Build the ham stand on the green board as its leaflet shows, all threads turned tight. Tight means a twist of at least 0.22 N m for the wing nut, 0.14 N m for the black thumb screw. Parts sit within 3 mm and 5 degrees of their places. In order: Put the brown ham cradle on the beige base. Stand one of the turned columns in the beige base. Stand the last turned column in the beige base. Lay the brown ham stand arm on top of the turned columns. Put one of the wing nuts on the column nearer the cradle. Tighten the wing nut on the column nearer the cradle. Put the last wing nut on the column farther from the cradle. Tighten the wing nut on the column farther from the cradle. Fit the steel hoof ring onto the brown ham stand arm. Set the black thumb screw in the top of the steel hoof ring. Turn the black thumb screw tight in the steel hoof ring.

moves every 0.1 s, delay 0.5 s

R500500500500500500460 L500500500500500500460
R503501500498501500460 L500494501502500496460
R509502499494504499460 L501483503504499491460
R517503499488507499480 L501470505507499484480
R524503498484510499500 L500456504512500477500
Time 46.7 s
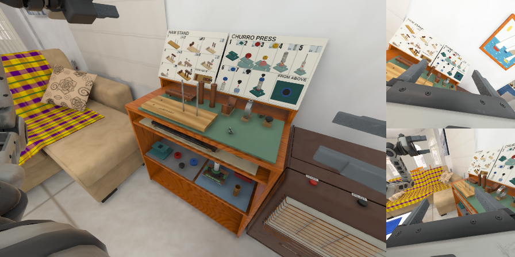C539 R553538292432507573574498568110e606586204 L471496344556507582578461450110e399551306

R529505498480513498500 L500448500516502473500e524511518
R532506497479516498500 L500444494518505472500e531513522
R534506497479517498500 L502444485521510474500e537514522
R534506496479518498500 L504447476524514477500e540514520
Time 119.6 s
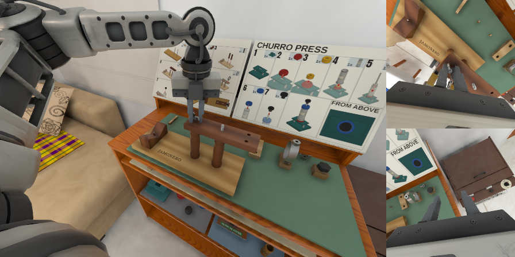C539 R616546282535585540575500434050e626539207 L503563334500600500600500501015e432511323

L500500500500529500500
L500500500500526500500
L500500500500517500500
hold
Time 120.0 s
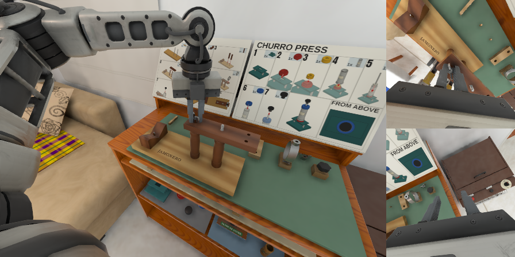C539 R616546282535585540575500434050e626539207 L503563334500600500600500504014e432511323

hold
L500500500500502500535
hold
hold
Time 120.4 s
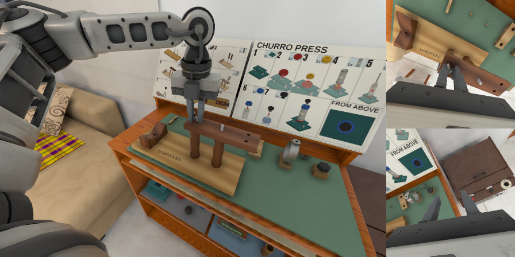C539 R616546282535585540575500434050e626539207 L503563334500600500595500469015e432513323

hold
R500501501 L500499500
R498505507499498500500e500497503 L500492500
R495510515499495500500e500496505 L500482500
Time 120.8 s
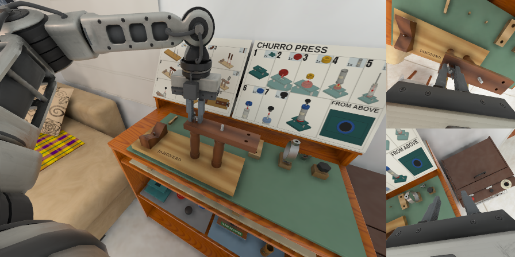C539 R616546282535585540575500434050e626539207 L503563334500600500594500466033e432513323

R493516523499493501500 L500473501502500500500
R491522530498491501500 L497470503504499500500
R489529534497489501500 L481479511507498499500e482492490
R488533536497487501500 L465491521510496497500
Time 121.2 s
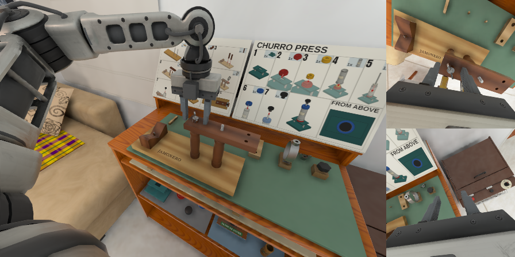C539 R616547283535585540575500434050e626539207 L503562334500600500594500465050e432513323

R488535535498487501500 L456499525511496497500
R489536534499487501500 L455502526512496497500
R490537532499487501500 L457507526512496497500
R490537532499488501500 L458511525512496497500
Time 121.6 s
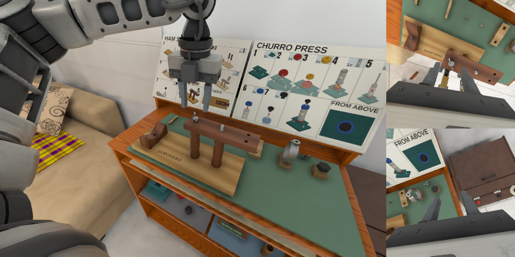C539 R612557295528587541584499445050e625541215 L500550336501600507594501466050e429508321

R490537533499488501500 L462515522511497497500
R490537533499487501500 L468517519509497498500
R490534530500488501500 L476515514507497498500
R492530526500490500500 L484511509505498499500
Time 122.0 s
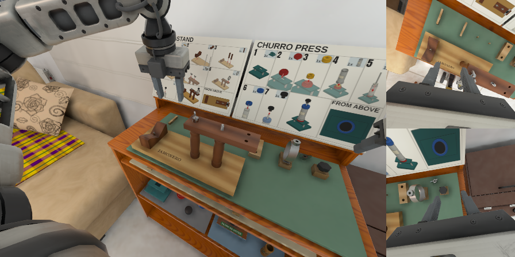C539 R608570309520588543592499460050e623546222 L483550346505597522596501472050e415512316

R494523519500492500500 L492505505
R496515513500495501500 L498501502501500500500
R498507507501497501500
R499502502501499500500
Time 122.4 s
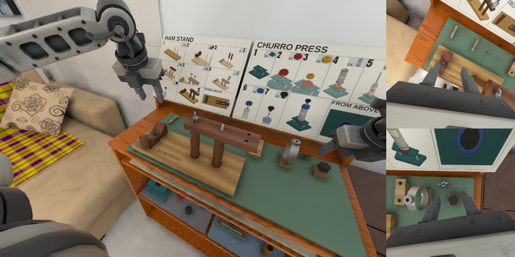C539 R604586323510590543598499478050e619553231 L468557355508593536597501477050e401522308

hold
hold
R500505502
R500510505499500500500
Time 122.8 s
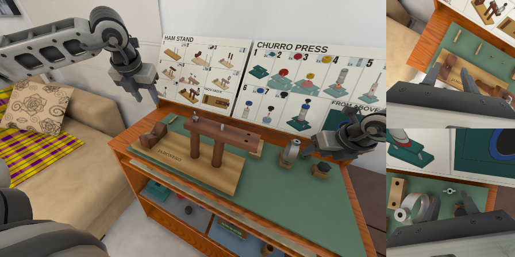C539 R602595330505590544599500488050e615557237 L465559357508591540598501478050e397525305

R500514507
R501515508
R501513507
R501510505
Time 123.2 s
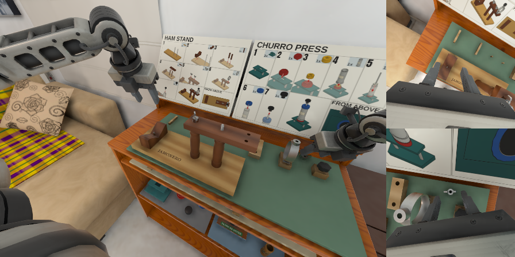C539 R602595331505589545599500489050e615557237 L465559357508591540598501478050e397525305

R500506503
hold
hold
hold
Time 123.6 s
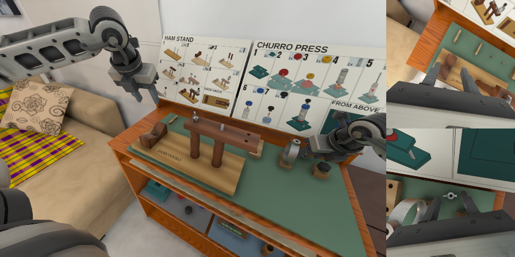C539 R602602334505590544599500489050e613559239 L465559357508591540598501478050e397525305

R500500499500500500485
hold
R500500500
hold
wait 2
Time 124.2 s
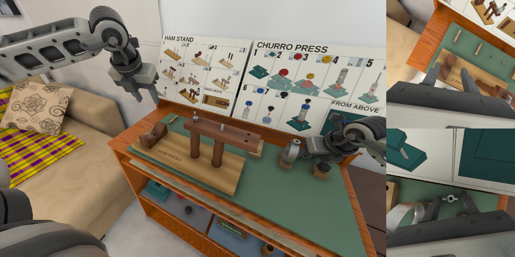C539 R602604335505590544599500489050e612560240 L465559357508591540598501478050e397525305

R500495500
R500486500
R497474497
R493464493500499500500
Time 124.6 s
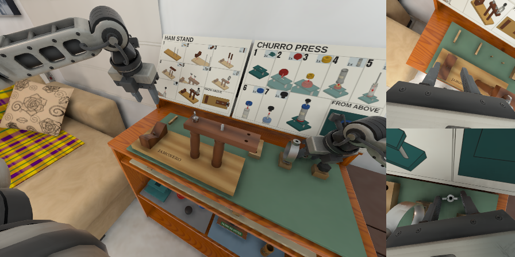C539 R602604335505590544599500489038e613560240 L465559357508591540598501478050e397525305

R490456490500498500500
R489452489500497500500
R488451488499497500500
R487451488499498500500
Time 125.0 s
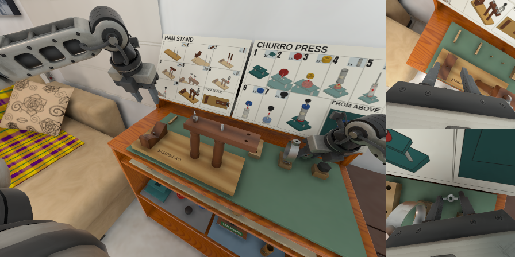C539 R602601335505590544599500489038e613559240 L465559357508591540598501478050e397525305

R487451487500498500500
R487450487500497500500
R488450487500497500500
R487451488500497500500
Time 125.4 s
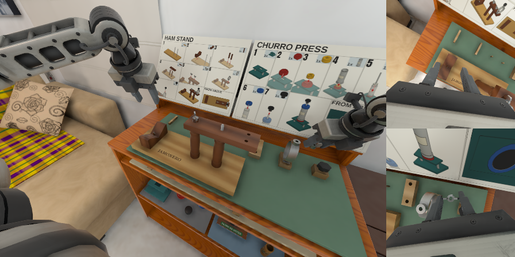C539 R598580330504590544600500492038e616550240 L465559357508591540598501478050e397525305

R487451488499497500500
R487451488e497468504
R487451488500498500500e498457497
R487451487500497500500e497453493
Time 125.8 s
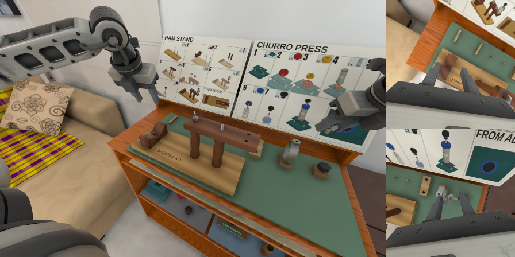C539 R593561325503590544600500495038e616543241 L465559357508591540598501478050e397525305

R488450487500497501500e494453491
R487450488500497501500e490456493 L500500500
R483452489500497500500e486458495
R476455492500497500500e481458496
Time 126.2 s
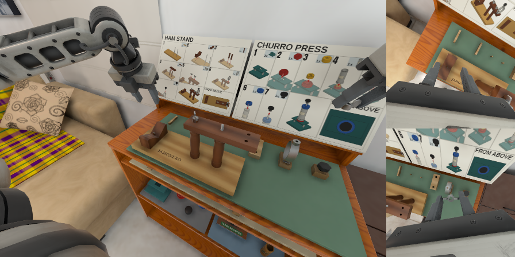C539 R587540320501590544600500499038e615532244 L465559357508591540598501478050e397525305

R468460496500497500500e477464503
R461468501500497500500e473469508
R455478506500497500500e471473510
R451488510501498500500e470480514
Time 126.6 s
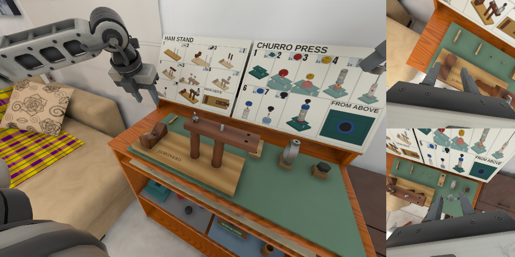C539 R580516314498590544600500504038e611507240 L465559357508591540598501478050e397525305

R449495512501498500500
R449498514500497500500
R449502514500497500500
R450507514500497500500
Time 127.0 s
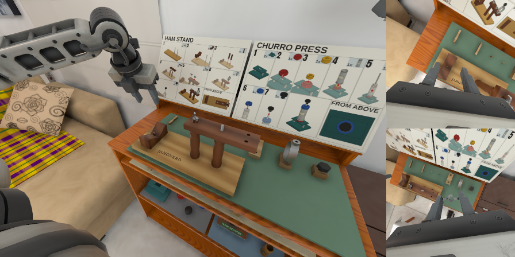C539 R565500313496590543600500509038e599492243 L465559357508591540598501478050e397526305

R454516513501497501500
R460527511501497501500
R470538508500496500500
R480545506500496500500
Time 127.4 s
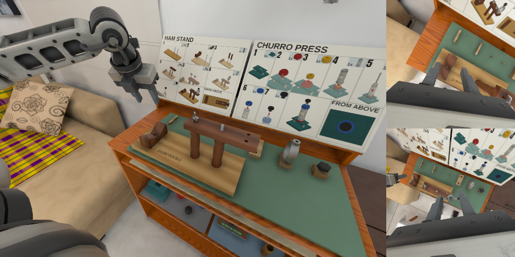C539 R546497318495590543599500512038e589488249 L465559357508591540598501478050e397525305

R490550503
R497552501500498501500
R499552500500497500500
R500552500500497500500
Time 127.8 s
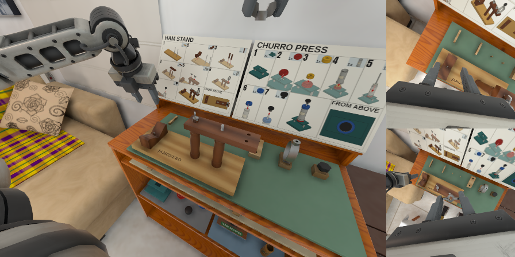C539 R526504323493590543599500516038e578489257 L465559357508591540598501478050e397525305

R500550500500497500500
R500547499
R500539499500499500500
R500528500500499500500
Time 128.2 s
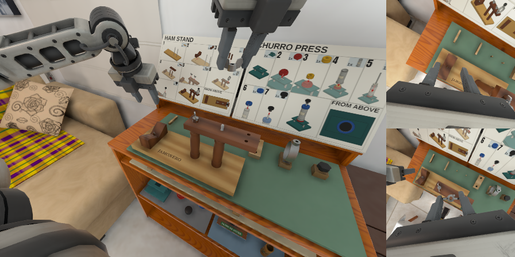C539 R520528325491590543598500521038e583499262 L465559357508591540598501478050e397525305

R500516500
R500506500
hold
hold
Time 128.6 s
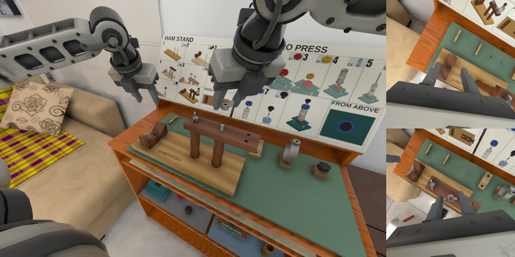C539 R520548325490590543597500524038e587507264 L465559357508591540598501478050e397525305

R500500500
R501502500
R501504500
R501505501
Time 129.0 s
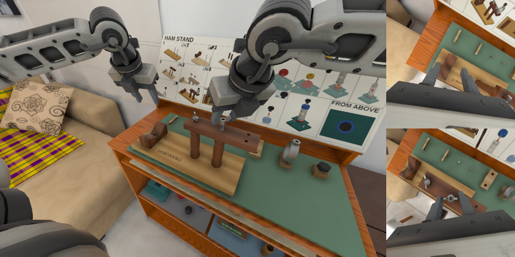C539 R520556325489590543597500525038e588510265 L465559357508591540598501478050e397525305

R500505500
R500505500
R500506500
R500506500
R500504500
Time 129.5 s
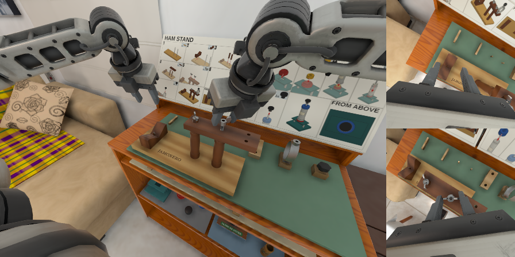C539 R520557325489590543597500525038e589511265 L465559357508591540598501478050e397525305

Re500497499
hold
hold
R500501500500500500511
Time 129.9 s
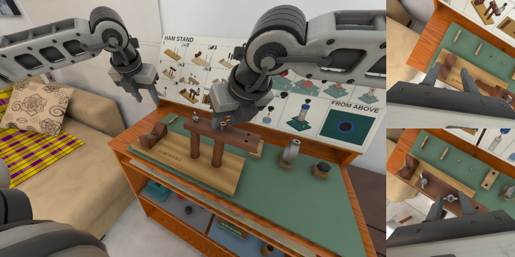C539 R520559325489590543597500525038e589512265 L465559357508591540598501478050e397525305

hold
hold
hold
hold
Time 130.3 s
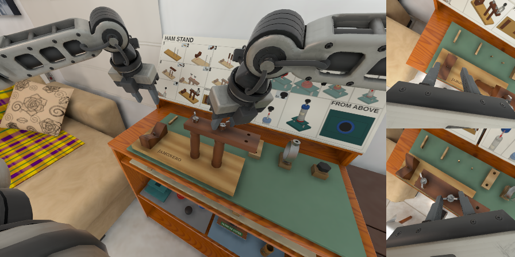C539 R520560325489590543597500525038e589512265 L465559357508591540598501478050e397525305

R500500500496500499500
R500500500490500497500
R500501499483492493500
R500501498478481489500
R500501498478473489500
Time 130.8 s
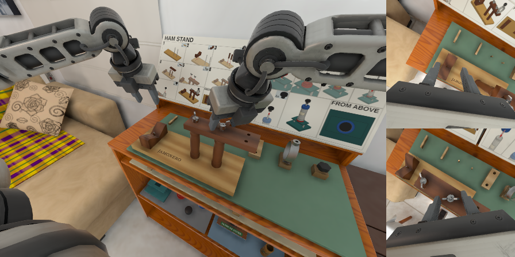C539 R520560325489590543597500525049e589512265 L465559357508591540598501478050e397526305

R500501499481471491500
R501501499488471495500
R500501500496471498500
R500501500500471499500
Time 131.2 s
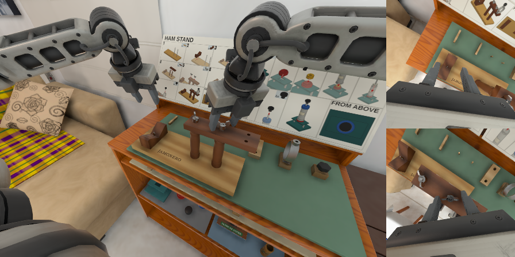C539 R521560325493597524594498533049e584512268 L465559357508591540598501478050e397525305

R500501500500472500500
R500502500500476500500
R501502501500482500500
R500500500500489500500
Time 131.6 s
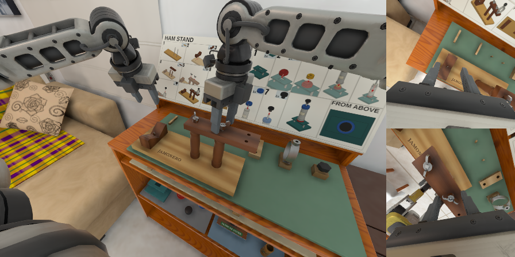C539 R521561324499600500572501570049e572514274 L465559357508591540598501478050e397525305

R500500500
R500500500
hold
R500500500500500500460
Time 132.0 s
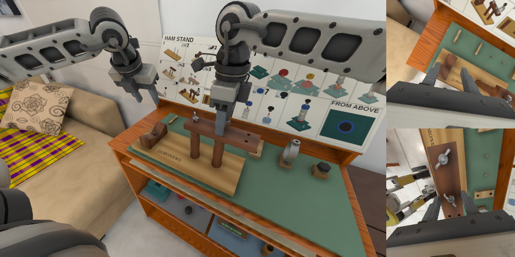C539 R521562324500600499540500592049e572515274 L465559357508591540598501478050e397525305

R500500500500500500460
R500500500500500500462
hold
R500500500500501500500
R500500500500515500500
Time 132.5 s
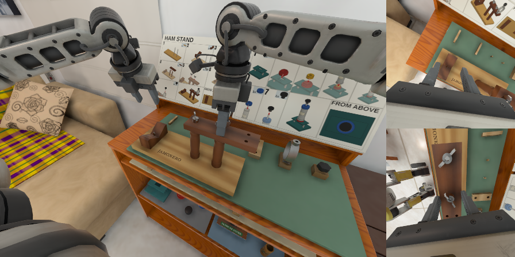C539 R521562324500600499534501594049e572516274 L465559357508591540598501478050e397525305

R500500500500535500500
R500500500500547500500
R500500500500549499500
R500500500500536499500
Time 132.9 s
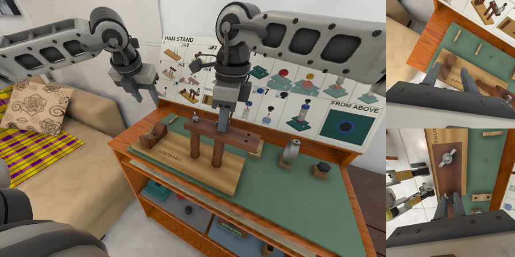C539 R521562324500600499534501594015e572516274 L465559357508591540598501478050e397525305

hold
R500500500500503500500
hold
R500500500500500500525
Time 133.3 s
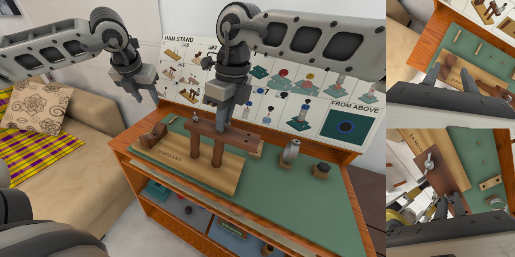C539 R521562324500600499577501564015e572515274 L465559357508591540598501478050e397525305

hold
hold
hold
hold
R498498499
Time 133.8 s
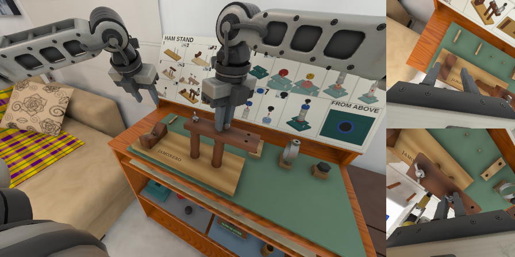C539 R521562324500600499589500545015e572514274 L465559357508591540598501478050e397525305

R494495497501500499500
R496493492501499499500
R503494487500496500500
R504496483500494501500
R498498480500494500500
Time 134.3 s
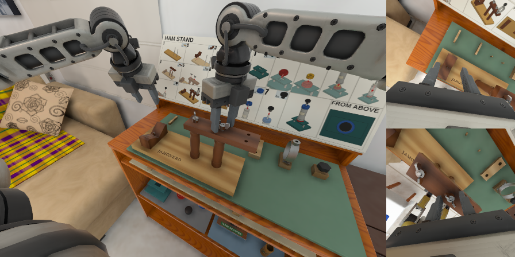C539 R521562324500600499589500545040e572514274 L465559357508591540598501478050e397525305

R489500485500493500500
R482500492499493500500
R478500502499493500500
R479500512500492500500
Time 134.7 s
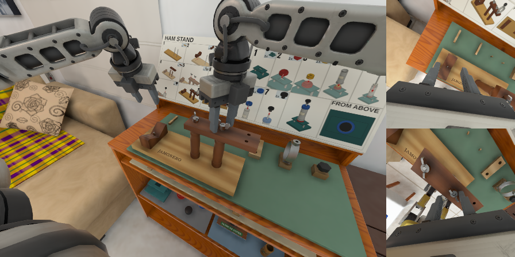C539 R520559321501600500588499548040e573512273 L465559357508591540598501478050e397525305

R486501519500492500500
R494501522500493501500
R505501520500493501500
R514500515501493500500
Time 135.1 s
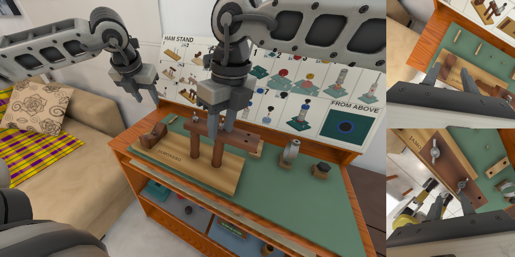C539 R516559315501600500583499556040e574511272 L465559357508591540598501478050e397525305

R520500506501493500500
R524500497500493500500
R523500488500493500500
R520500480500493500500
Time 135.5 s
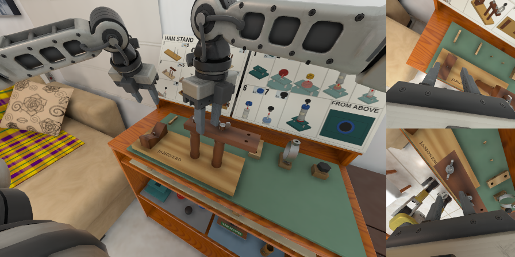C539 R510559322500600500576500565040e565513275 L465559357508591540598501478050e397525305

R510500477500493500500
R499500478500493500500
R489500484500493499500
R482500491500493500500
